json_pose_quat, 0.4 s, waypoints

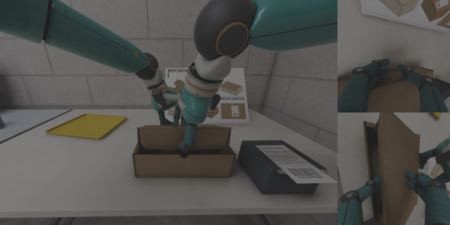R 489 -41 109, 45 14 -88, 89 0 46, 52, tips 0 -35 145, 12 34 147, -12 35 146. L 629 -46 68, 23 -43 -87, -10 -90 42, 17, tips 0 18 145, 12 -17 146, -12 -17 146. Base. Camera 201 -2 275, 94 -2 -35, -2 -100 0
{"right": {"position": [0.489, -0.041, 0.109], "rotation": [0.119, 0.673, 0.698, 0.215], "gripper": 0.052, "thumb": [0.000, -0.035, 0.145], "index": [0.012, 0.034, 0.147], "middle": [-0.012, 0.035, 0.146]}, "left": {"position": [0.629, -0.046, 0.068], "rotation": [0.219, 0.968, -0.026, 0.122], "gripper": 0.017, "thumb": [0.000, 0.018, 0.145], "index": [0.012, -0.017, 0.146], "middle": [-0.012, -0.017, 0.146]}, "base": [0.000, 0.000, 0.000]}

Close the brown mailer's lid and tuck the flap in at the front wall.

{"right": {"position": [0.490, -0.042, 0.105], "rotation": [0.073, 0.688, 0.703, 0.167], "gripper": 0.056, "thumb": [0.000, -0.036, 0.145], "index": [0.012, 0.037, 0.147], "middle": [-0.012, 0.038, 0.146]}, "left": {"gripper": 0.018, "thumb": [0.000, 0.017, 0.145], "index": [0.012, -0.018, 0.146]}}
